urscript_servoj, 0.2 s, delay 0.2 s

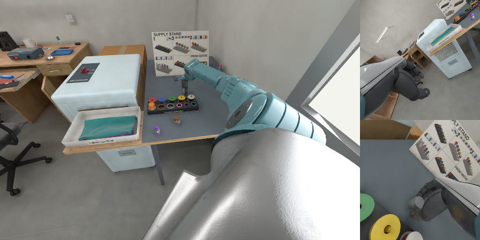R joints 29 65 -13 58 45 -55 34, 462 -718 33, 0 0 -100, 63 -78 0, 40, tips 16 19 124, 21 74 125, 4 75 125. L joints 83 82 -89 140 49 -38 40, 418 218 147, 20 -14 -97, -80 55 -25, 32, tips 15 -23 124, 21 -70 125, 4 -70 125. Torso joints 307. Base. Head -59 46. Camera 110 -69 523, 36 -60 -72, -86 -51 0
servoj([0.5105, 1.1417, -0.2239, 1.0181, 0.7940, -0.9597, 0.5936]) # right
rq_move(149) # right
set_thumb([0.016, 0.019, 0.124]) # right
set_index([0.021, 0.074, 0.125]) # right
set_middle([0.004, 0.075, 0.125]) # right
servoj([1.4557, 1.4290, -1.5550, 2.4356, 0.8467, -0.6714, 0.6999]) # left
rq_move(171) # left
set_thumb([0.015, -0.023, 0.124]) # left
set_index([0.021, -0.070, 0.125]) # left
set_middle([0.004, -0.070, 0.125]) # left
set_torso([0.307])
set_base([0.000, 0.000, 0.0000])
set_head([-1.0301, 0.8005])

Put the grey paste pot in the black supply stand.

rq_move(221) # right
set_thumb([0.016, 0.031, 0.123]) # right
set_index([0.021, 0.063, 0.124]) # right
set_middle([0.004, 0.066, 0.124]) # right
set_index([0.021, -0.071, 0.125]) # left
set_base([0.000, 0.000, 0.0001])
set_head([-1.0284, 0.8006])
